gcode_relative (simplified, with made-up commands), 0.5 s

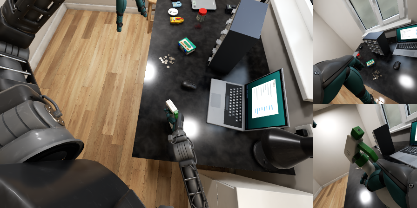R 381 161 141, -6 86 -50, 99 12 8, 0, tips 15 57 117, 24 52 123, 4 52 123, -12 58 121. L 447 434 473, 0 0 -100, -100 0 0, 96, tips 15 12 123, 21 -106 124, 4 -106 125, -13 -107 122. Base. Head 47 69. Camera 199 41 806, 25 26 -93, 73 -69 0

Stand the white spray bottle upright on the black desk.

T1 G91 G1 X3.3 Y-29.7 Z7.8 A0.0 B0.0 C-2.1 S0.0
T1 M100 (thumb) 0.3 0.1 -0.9
T1 M100 (ring) 0.0 -0.9 -0.4
